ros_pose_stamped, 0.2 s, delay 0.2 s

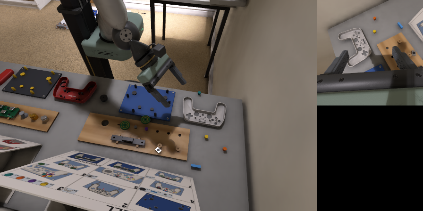R 393 -386 161, 69 -22 -69, -37 -93 -7, 94. Base. Camera 415 -742 615, -11 54 -83, 98 20 0
pose: {position: {x: 0.3932, y: -0.3856, z: 0.1612}, orientation: {x: 0.899, y: -0.187, z: 0.393, w: 0.041}}
gripper: {position: 0.0940}
base: {forward: 0.0000, left: 0.0000, turn_left: 0.000}

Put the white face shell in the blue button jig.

pose: {position: {x: 0.4817, y: -0.3818, z: 0.1292}, orientation: {x: 0.894, y: -0.050, z: 0.446, w: 0.013}}
